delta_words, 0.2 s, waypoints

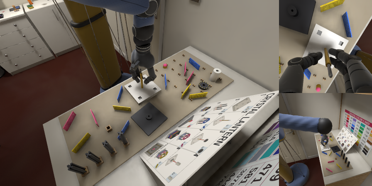R -21 500 473, -6 100 1, -83 -6 55, 16, tips 0 -20 176, 15 19 178, -15 18 178. Base. Camera 1472, -6 79 61, 100 7 0

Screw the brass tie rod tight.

R left 2 away 2 ccw 26 close 1t500500500i500500500m500500500 B500500500
